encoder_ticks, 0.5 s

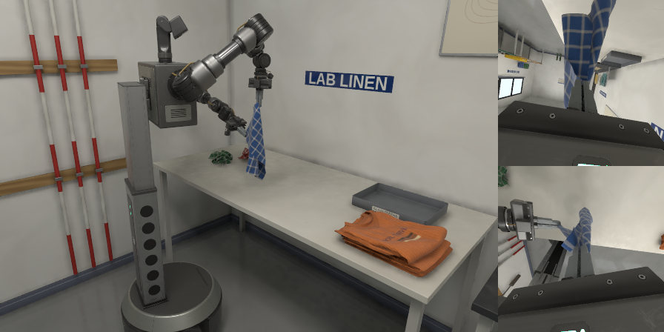R joints 129 9 -118 98 -65 38 -38, 498 -93 475, -6 -1 -100, 58 -81 -3, 2. L joints 69 37 -100 115 -9 -6 65, 465 -10 291, 16 -90 -41, 99 16 2, 2. Torso joints 903. Base. Camera -388 -1642 736, 45 83 -32, 88 -47 1
3511,2155,708,3167,1313,2482,1613,2,2834,2474,909,3352,1941,1982,2784,2,903,0,0,2048

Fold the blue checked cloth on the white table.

3494,2180,757,3203,1281,2427,1886,0,2918,2486,902,3378,1836,1985,2843,0,903,0,0,2048
